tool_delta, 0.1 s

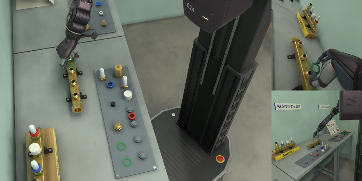R -257 1009 880, 0 100 0, -65 0 -76, 17, tips 14 19 91, 15 58 92, 5 38 53, -8 36 48, -18 35 43. Base. Camera 1123, 0 80 60, 100 0 0

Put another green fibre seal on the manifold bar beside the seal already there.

R492500499500500500485t502518493i502484491m500500501r500499501l500500500
